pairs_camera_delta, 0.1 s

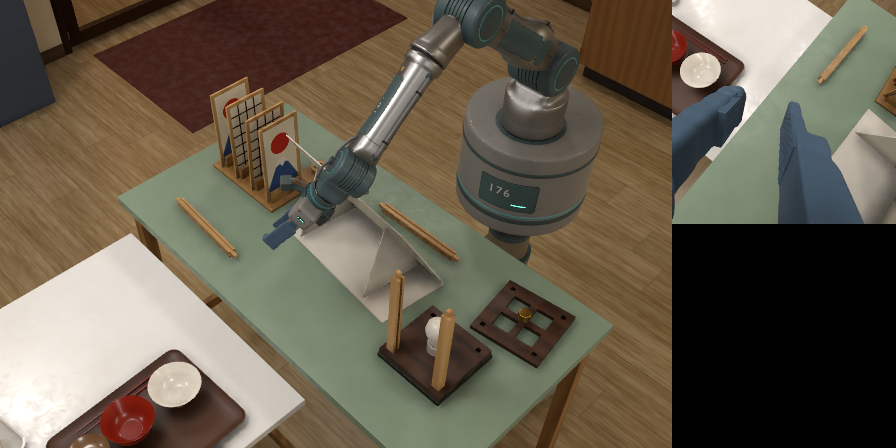R -116 9 1670, -58 42 70, 40 -60 69, 37. Base. Camera 1467, -1 -70 -71

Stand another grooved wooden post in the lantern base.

position x=-40 y=+1 z=+45 rotation rx=+0.8 ry=+6.3 rz=+2.8 | base forward=+0 left=+0 turn_left=+0.0
